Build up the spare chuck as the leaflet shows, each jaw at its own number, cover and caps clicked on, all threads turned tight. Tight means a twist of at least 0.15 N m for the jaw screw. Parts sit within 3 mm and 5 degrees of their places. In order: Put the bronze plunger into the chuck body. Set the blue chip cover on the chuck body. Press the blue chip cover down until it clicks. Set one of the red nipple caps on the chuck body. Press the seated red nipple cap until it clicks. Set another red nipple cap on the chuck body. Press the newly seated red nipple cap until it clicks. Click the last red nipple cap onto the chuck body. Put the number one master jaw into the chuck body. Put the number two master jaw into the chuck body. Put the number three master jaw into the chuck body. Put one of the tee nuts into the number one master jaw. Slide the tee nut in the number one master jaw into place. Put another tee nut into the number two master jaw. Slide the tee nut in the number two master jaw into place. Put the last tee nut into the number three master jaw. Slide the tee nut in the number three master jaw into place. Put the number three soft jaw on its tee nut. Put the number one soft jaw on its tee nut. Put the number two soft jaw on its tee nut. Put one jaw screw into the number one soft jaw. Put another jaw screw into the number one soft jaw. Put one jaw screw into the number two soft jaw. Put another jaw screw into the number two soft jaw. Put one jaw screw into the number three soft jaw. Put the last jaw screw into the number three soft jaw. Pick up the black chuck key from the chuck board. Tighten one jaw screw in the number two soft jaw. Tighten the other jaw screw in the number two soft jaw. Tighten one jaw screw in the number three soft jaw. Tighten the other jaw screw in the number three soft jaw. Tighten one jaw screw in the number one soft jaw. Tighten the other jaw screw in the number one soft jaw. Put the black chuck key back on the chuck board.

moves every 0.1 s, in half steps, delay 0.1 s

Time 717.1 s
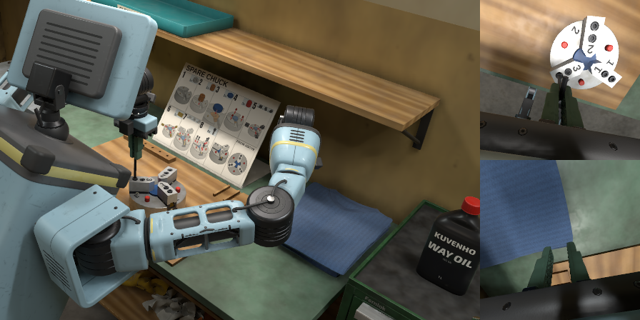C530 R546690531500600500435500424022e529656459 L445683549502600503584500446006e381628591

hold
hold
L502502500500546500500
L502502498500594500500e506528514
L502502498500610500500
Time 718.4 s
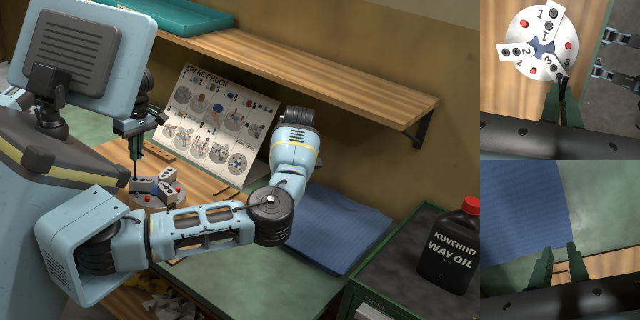C530 R546691531500600500435500424022e529656459 L445683548502600498427500432006e385644597

L498502500500610500500
L496502500500610500500
L496502500500612500500e512528502
L498502502498612500500
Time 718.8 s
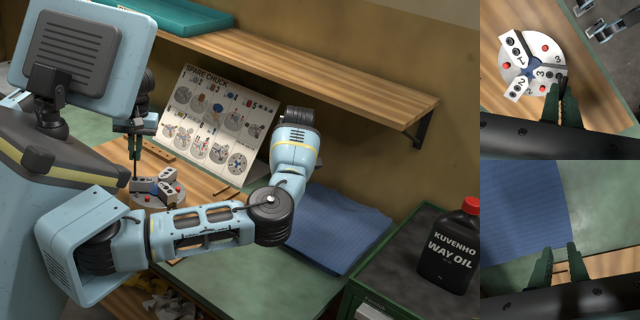C530 R546690531500600500435500424022e529656459 L445684548499600497400500509006e388650597

L498502502498610500500e510522500
L498502502500608500500
L498502502500608500500e502502500
L498502502500606500500e498494500
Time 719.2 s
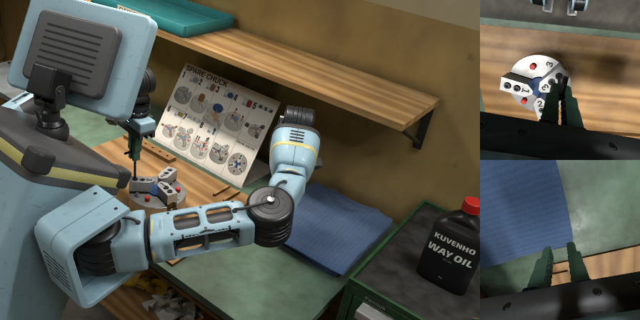C530 R546691531500600500435500424022e529657459 L444684549497600498439500579006e391655597

L500502502500606500500e498492500
L500502504500606500500e500492498
L500500504500604500500
L500500502500572500500e504510500
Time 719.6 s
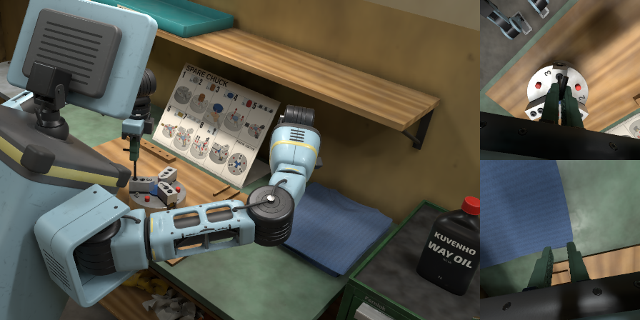C530 R546690532500600500435500424022e529656459 L444684549497600501515500599006e391653597

L500500502500532500500
hold
hold
L500494500502498500500e498486498
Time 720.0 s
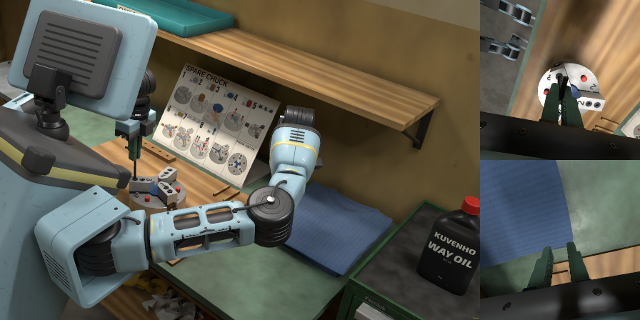C530 R547690531500600500435500424022e529657459 L444684550497600501547500588006e391655597

L500488500502494500500e494476498
L500486500500482500500e494478498
L500490500500466500500e496484498
L500496498500434500500e492478498
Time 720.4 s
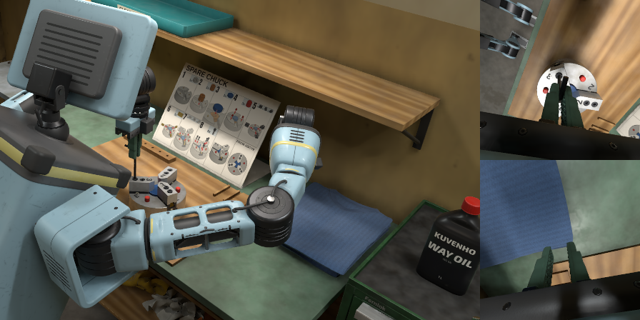C530 R546691531500600500435500424022e529657459 L444682550497600502541500591006e390651597

L500500496500400500500
L500500496500384500500
L500500496500382500500e486472498
L500500498500382500500
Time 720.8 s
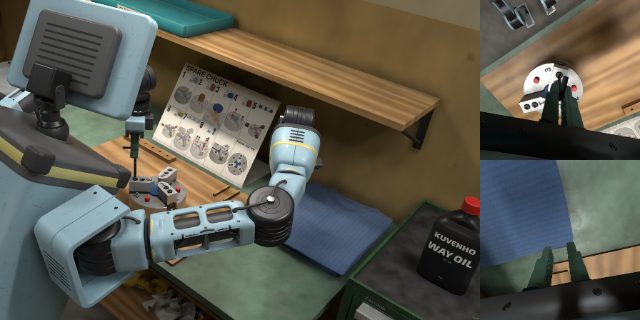C530 R546691531500600500435500424022e529657459 L444682549497600500476500597006e388647596

L502498498500382500500e484468496
L502500498500380500500
L502500498500380500500e486468492
L504500498500382500500
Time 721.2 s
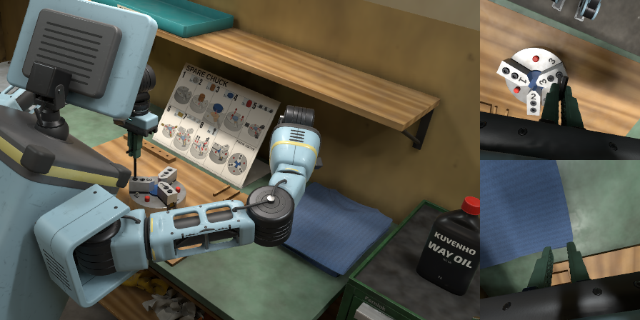C530 R546690531500600500435500424022e529656459 L444682548499600498409500542006e385640596

L504500500500382500500e484464490
L502500500500380500500
L502500500500380500500e486462486
L502500502500380500500
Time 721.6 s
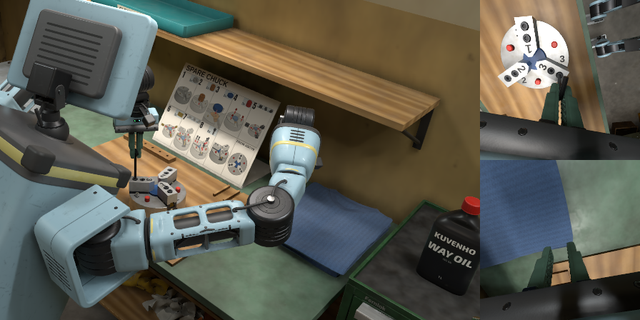C530 R547690531500600500435500424022e529656459 L445682548501600498410500455006e382633594

L502500502500382500500e488462482
L502500502500382500500
L500498502500382500500e490460476
L500500504500382500500
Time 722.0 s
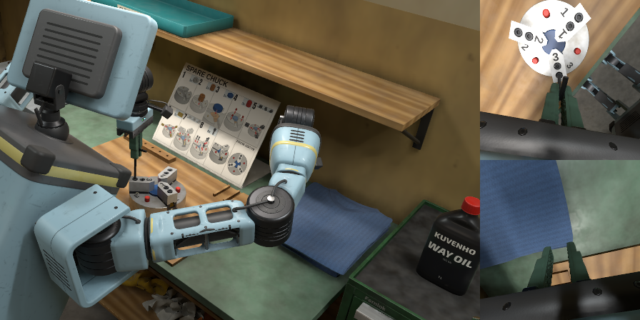C530 R546691531500600500435500424022e529656459 L446682549503600500479500402006e379625590

L500500504500380500500e491458470
L500500502500380500500
L498498502500380500500e491456464
L496500502500382500500
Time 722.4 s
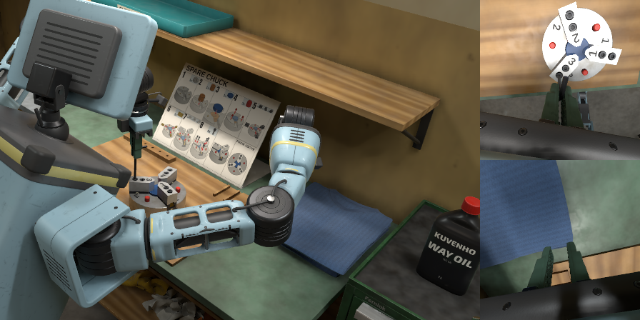C530 R546690531500600500435500424022e529656459 L446682549502600502563500423006e377616584

L496500502500386500500e498474474
L498502502500406500500e502500498
L500504502500432500500e506522518
L500506500500462500500e508526522
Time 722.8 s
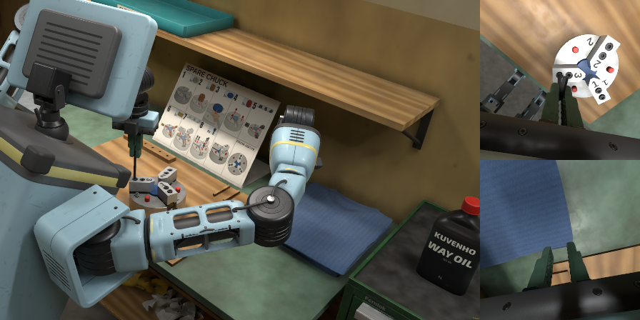C530 R546691531500600500435500424022e529656459 L445682549500600503600500493006e377611579

L498508500
L498506500500506500500e504518516
L500504500500514500500e506522518
L500502500500512500500
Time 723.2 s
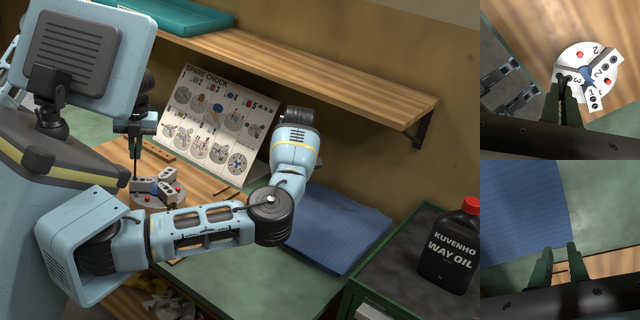C530 R546690531500600500435500424022e529656459 L445683550500600503600500508006e378615583

hold
hold
L502500500500548500500e508526518
L502500498500596500500
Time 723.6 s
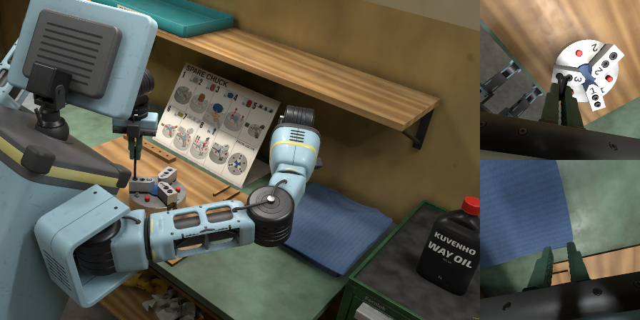C530 R546691531500600500435500424022e529656459 L445684550500600503600500503006e378617584

L502500498500614500500
L502502498500616500500e508540524
L502502498500616502500
L502502498498614502500e508536518
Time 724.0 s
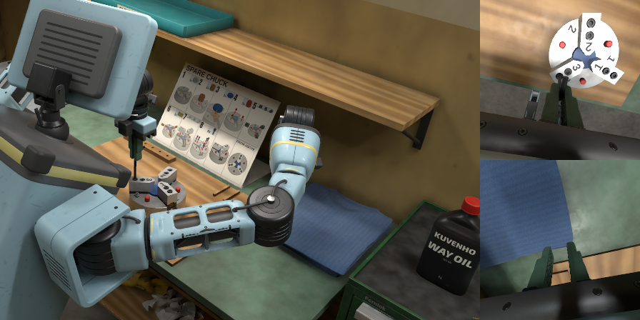C530 R546691531500600500435500424022e529656459 L445684549502600503573500431006e380626590

L500502498498616500500
L500502496498616500500e508536516
L500502496500616500500
L498502496500616500500e508532512
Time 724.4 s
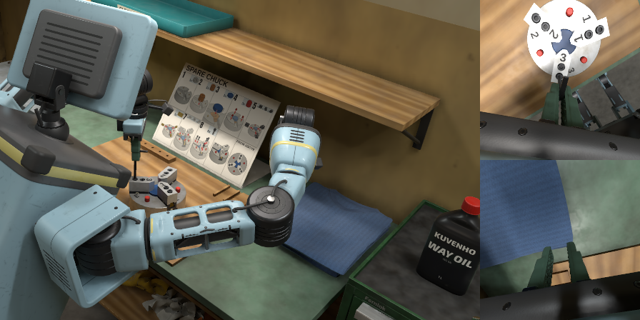C530 R546690531500600500435500424022e529656459 L446684549503600500495500400006e382634594

L498502496500616500500
L498502498500616500500
L498502498500616502500e512532508
L498502500498614500500
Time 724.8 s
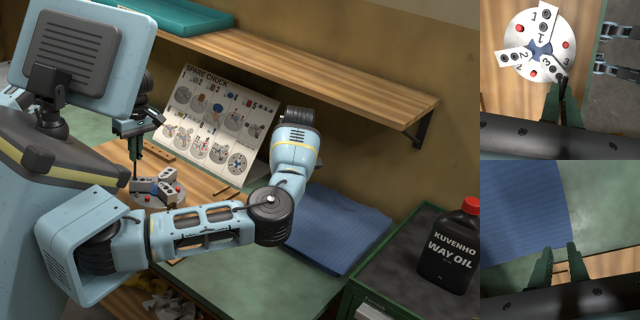C530 R546691531500600500435500424022e529656459 L445684548502600498420501440006e385642596

L496502500500616500500e510526504
L496502500500616500500
L496502500500616500500
L498502502500614500500e514524500
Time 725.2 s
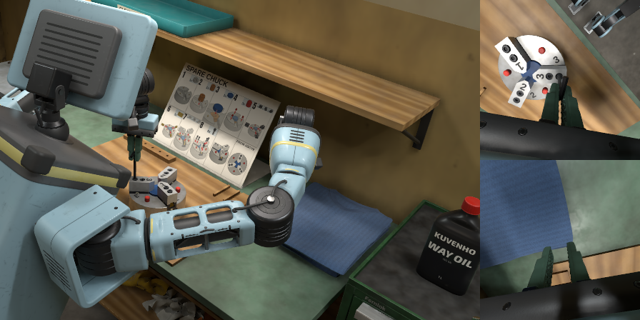C530 R546691531500600500435500424022e529657459 L445684548499600497403500523006e387648597

L498502502500616500500
L498502502500616500500
L498502502500616500500e514524498
L500502504500616500500
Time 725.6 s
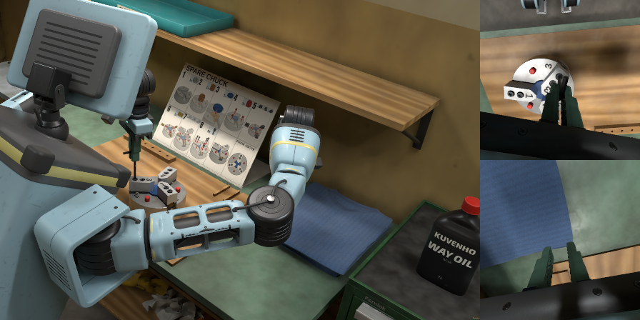C530 R546690531500600500435500424022e529656459 L444684549497600499454500589006e390654597

L500502504500616500500e510518498
L500502504500608500500
L500502502500568500500
hold
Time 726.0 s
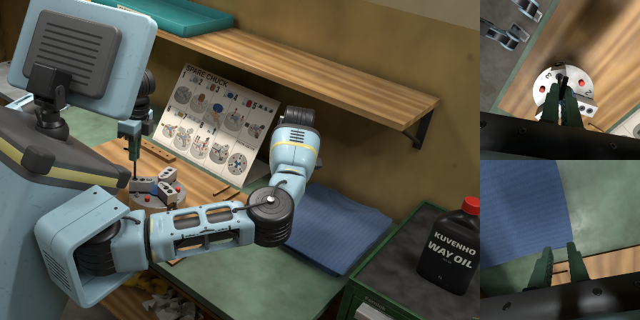C530 R546691531500600500435500424022e529657459 L444684549497600501537500593006e393658597

hold
hold
L500494500e500488498
L500486500500494502500e498476498
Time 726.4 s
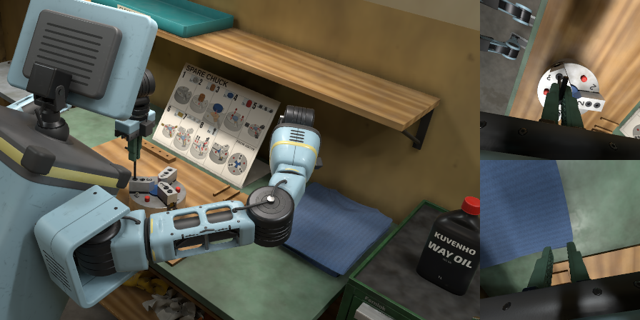C530 R546690531500600500435500424022e529657459 L444684549498600501546500589006e393659597

L500486500500482502500e494474498
L500490500500468500500
L500496498500432500500
L500498498502400500500
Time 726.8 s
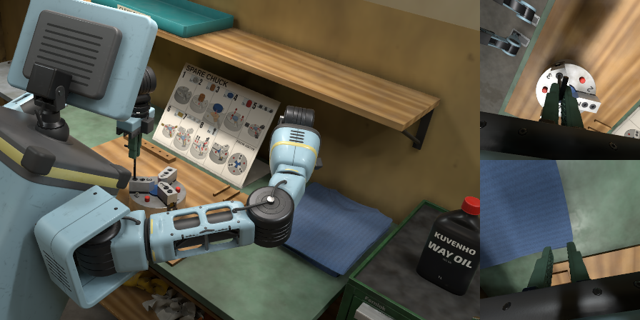C530 R546691531500600500435500424022e529657459 L444682549496600501534500594006e392655596

L500500496500384500500e488474500
L500500496500382500500
L500500498500380500500e484472500
L502502498500382500500
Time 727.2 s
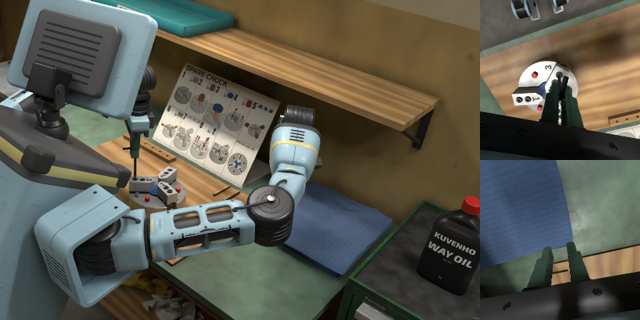C530 R546690531500600500435500424022e529656459 L444682549497600499454500589006e390650597

L502498498502382500500e484470498
L502500498500380500500
L504500498500380500500e484468496
L504500500500380500500
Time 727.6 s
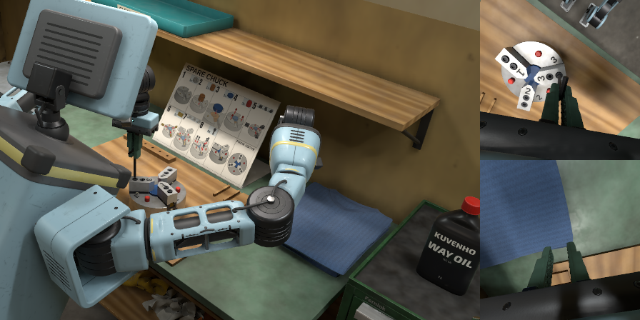C530 R546691531500600500435500424022e529657459 L445682548499600497402500520006e386644597

L502498500500382500500e486466492
L502500502500382500500
L502500502500382500500e486462488
L502500502500382500500
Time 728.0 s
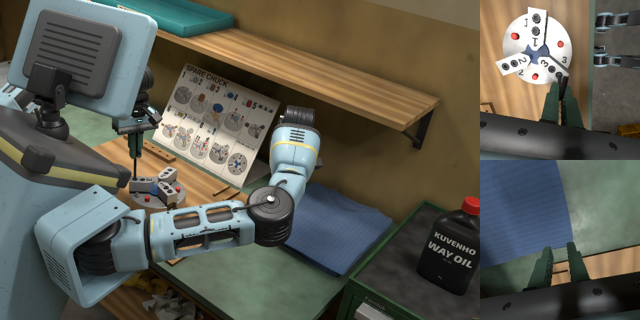C530 R546690531500600500435500424022e529656459 L445682548502600498423500436006e383637595

L502500502500380500500e490462484
L500500502500380500500
L500500502500380500500e490460480
L500500504500380500500
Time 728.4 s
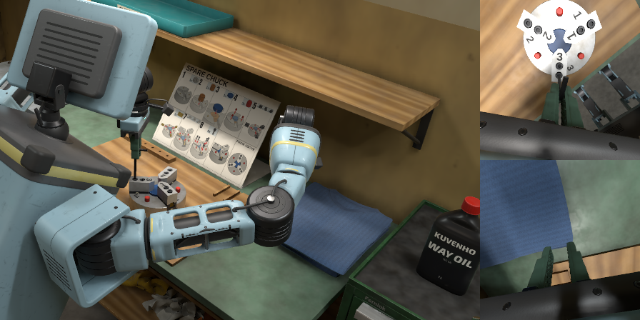C530 R546690531500600500435500424022e529656459 L446682549503600500501500400006e380629592

L498500504500382500500e492460474
L498500502500380500500
L498498502500382500500e493460470
L498500502500386500500
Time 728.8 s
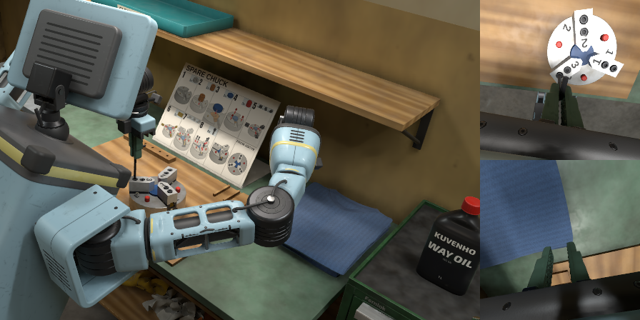C530 R546691531500600500435500424022e529657459 L445682549502600503579500439006e378620587

L498502502500406500500e500492494
L498504500500432500500e508522516
L498506500500462500500e508528520
L500508500e506522514
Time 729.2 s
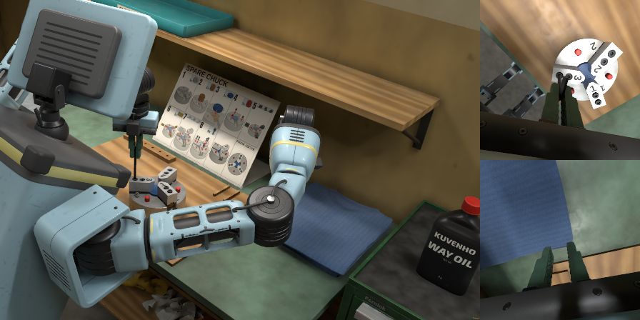C530 R546690531500600500435500424022e529656459 L445683549500600503600500505006e379618585

L500506500500506500500e506520512
L500502500500514500500e506520512
L500500500500510500500
L500500500500504500500
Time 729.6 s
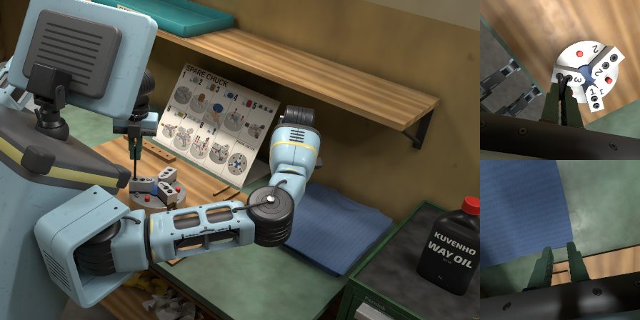C530 R546690531500600500435500424022e529657459 L445684549500600503600500506006e380622588

hold
hold
L500502500500548500500e510538522
L502502498500598500500
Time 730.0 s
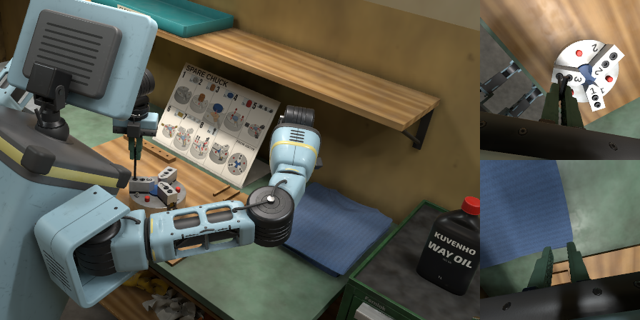C530 R546690531500600500435500424022e529657459 L445684549500600504600500499006e380623588

L502502500498614500500
L502502498498614502500
L502502498500618500500e508534514
L502502496500616500500e506526510
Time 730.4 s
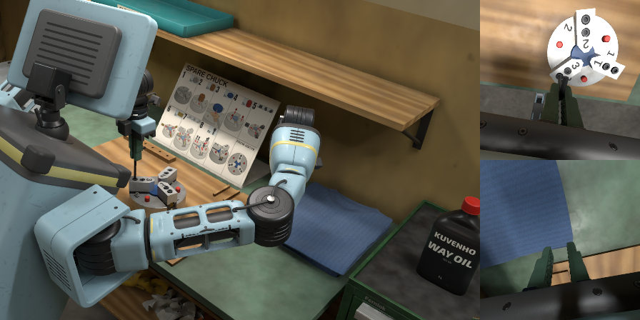C530 R546691531500600500435500424022e529656459 L445684549502600503566501425006e383634594

L502502496498610500500e504522508
L500502496498604500500
L500502496498606500500e506526508
L500502496500610500500
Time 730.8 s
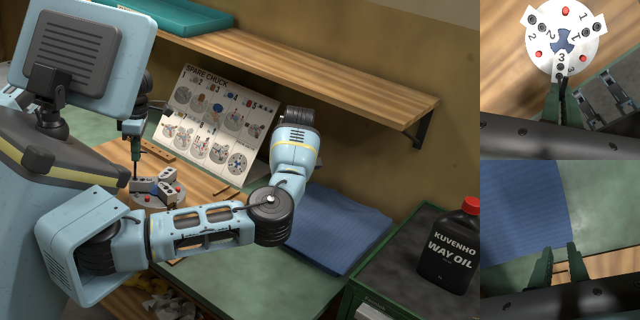C530 R546691531500600500435500424022e529657459 L446684549503600500489500401006e384639596

L498502496500614500500
L498502498498616500500e510534508
L498502498498616500500
L498502498500616500500e514528502
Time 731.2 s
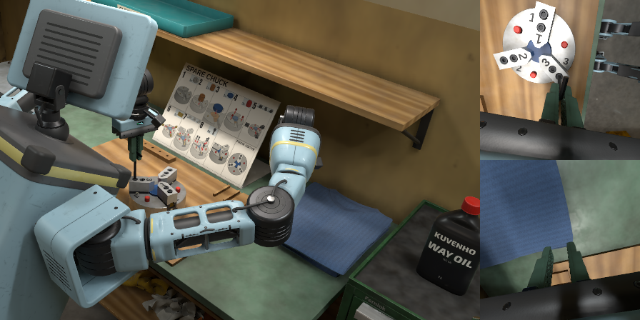C530 R546690531500600500435500424022e529656459 L445684548502600498418500443006e386645597

L496504498500616500500
L496502500498616500500e512524500
L498502500498616500500
L498502502500616500500
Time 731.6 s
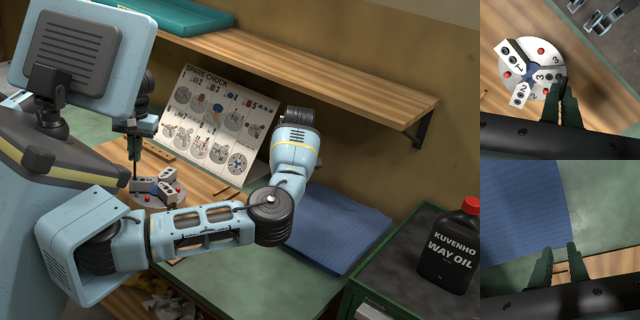C530 R547691531500600500435500424022e529657459 L445684548499600497404500527006e389651598

L498502502500616500500
L498502502500616500500e514520496
L498502502500616500500
L498502504498616500500
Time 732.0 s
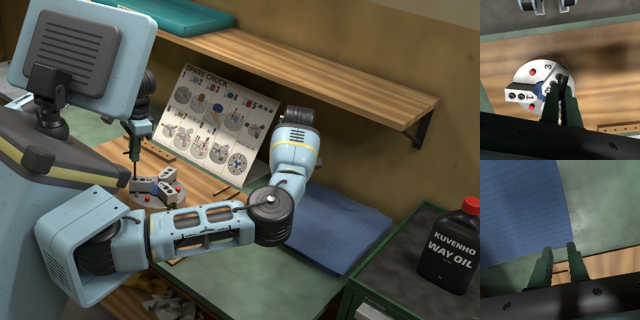C530 R547690531500600500435500424022e529656459 L444684549497600499458499591006e392657597

L500502504498616500500e508518498
L500502502500614500500
L500502502500582500500
L500502502500534500500
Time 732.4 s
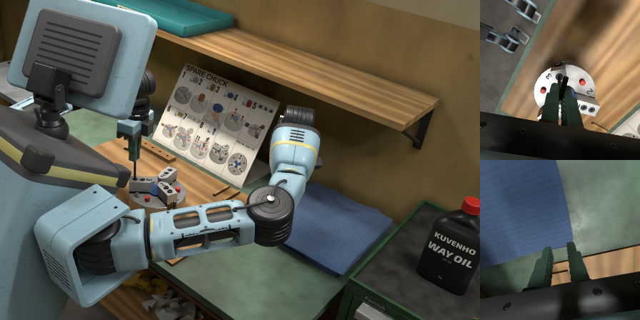C530 R546690531500600500435500424022e529656459 L444685549497600501539500592006e394661596

hold
hold
L500494500e498488500
L500488500500494502500e498474498
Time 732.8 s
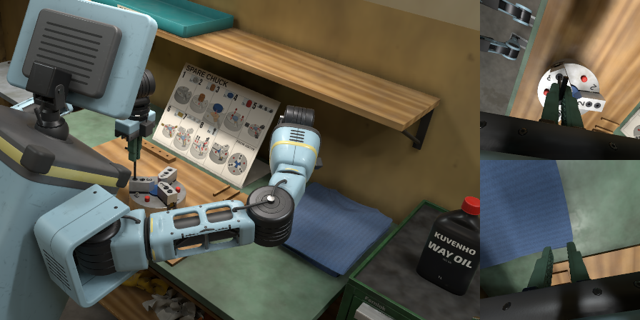C530 R546691531500600500435500424022e529656459 L444685550497600501546500589006e394662596

L500486500500484502500e492464500
L500490500502468500500e494480500
L500494498502432498500e496488502
L498500496500398500500
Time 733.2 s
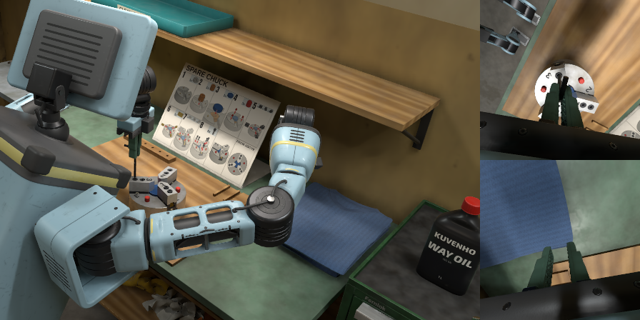C530 R546690531500600500435500424022e529657459 L444682549497600501528500596006e393657596

L500500496500384500500
L502500496500382500500
L502500498500382500500e484472502
L500500498500382500500
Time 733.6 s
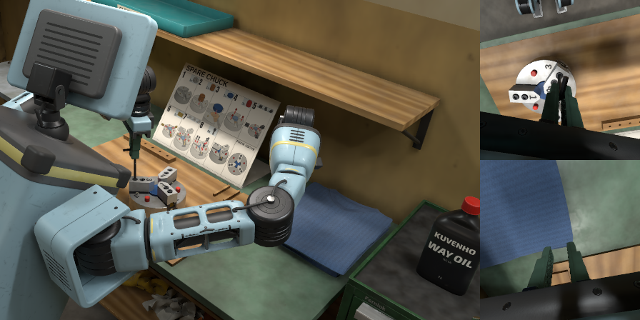C530 R546691531500600500435500424022e529656459 L444682549497600499445500584006e391654597

L502500498500380500500
L502500498500380500500e486472498
L502498500500382500500
L502498500500380500500e484466496
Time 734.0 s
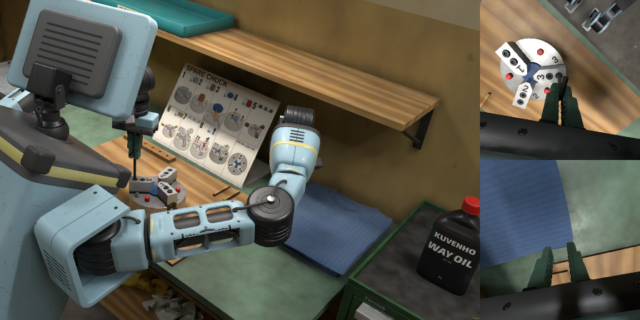C530 R547691531500600500435500424022e529657459 L445682548500600497400500509006e388648597

L504500500500382500500
L504502500500382500500
L502502502500380502500e490466490
L502498502500380502500
